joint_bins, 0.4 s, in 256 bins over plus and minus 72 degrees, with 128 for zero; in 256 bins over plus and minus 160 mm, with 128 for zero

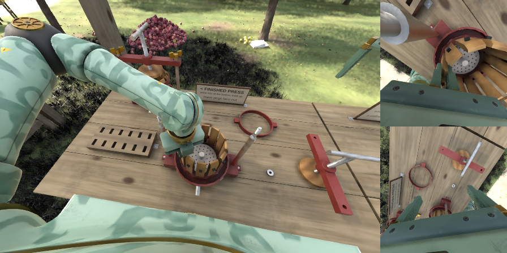R joints 133 60 -112 91 -116 124 -138, 471 -384 1172, 0 0 -100, -83 -56 0, 110. L joints 104 22 -107 128 113 -90 163, 315 61 968, 1 2 -100, 51 -86 -1, 11. Torso joints 346. Base. Head 9 54. Camera 136 11 1372, 58 9 -81, 15 -99 0

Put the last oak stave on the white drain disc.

128 128 128 128 128 128 128 255 128 128 128 128 128 128 128 59 128 128 128 128 128 128
